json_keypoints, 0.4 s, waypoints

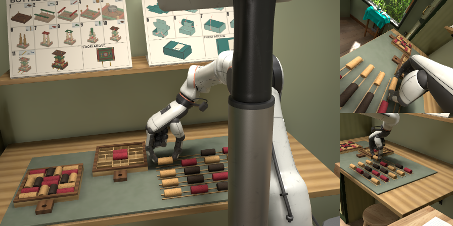R 635 103 55, 0 0 -100, 14 99 0, 25, tips 21 34 176, 22 101 177, 9 61 101, -14 57 90, -30 56 81. Base. Camera -401 340 629, 90 -23 -36, -27 -96 -6
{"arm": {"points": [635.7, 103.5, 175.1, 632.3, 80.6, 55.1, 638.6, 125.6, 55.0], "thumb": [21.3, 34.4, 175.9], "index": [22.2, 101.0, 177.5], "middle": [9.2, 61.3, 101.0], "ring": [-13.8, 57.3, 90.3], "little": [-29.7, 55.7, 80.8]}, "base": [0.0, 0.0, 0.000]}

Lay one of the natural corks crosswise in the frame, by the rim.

{"arm": {"points": [650.1, 126.5, 207.8, 641.8, 111.2, 88.1, 653.4, 139.3, 87.6], "thumb": [23.3, 60.7, 168.9], "index": [24.3, 75.1, 170.5], "middle": [9.3, 61.6, 94.1], "ring": [-13.7, 58.4, 83.9], "little": [-29.6, 57.6, 75.5]}, "base": [0.0, 0.1, 0.000]}
